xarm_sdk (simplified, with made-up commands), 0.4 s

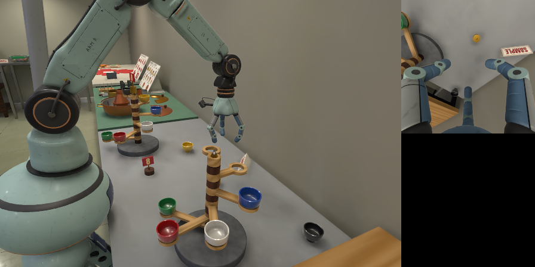R 493 -41 239, 0 -7 -100, 99 17 -1, 74, tips 0 -45 146, 39 23 147, -39 22 147. Base. Camera 73 -714 595, 40 83 -40, 91 -42 2
arm.set_servo_cartesian([493.1, -41.3, 238.7, -179.7, 3.7, 99.6])
arm.set_gripper_position(441)
arm.move_thumb(0.0, -45.2, 146.1)
arm.move_index(38.6, 22.6, 146.7)
arm.move_middle(-38.8, 22.3, 146.6)
base.move(0.0, 0.0, 0.0)

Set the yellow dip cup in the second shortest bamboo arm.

arm.set_servo_cartesian([495.6, 58.8, 206.5, -180.1, 2.1, 98.2])
arm.set_gripper_position(445)
arm.move_thumb(0.0, -45.4, 146.1)
arm.move_index(38.5, 22.6, 146.8)
arm.move_middle(-39.9, 22.6, 146.2)
base.move(0.0, 0.1, 0.0)
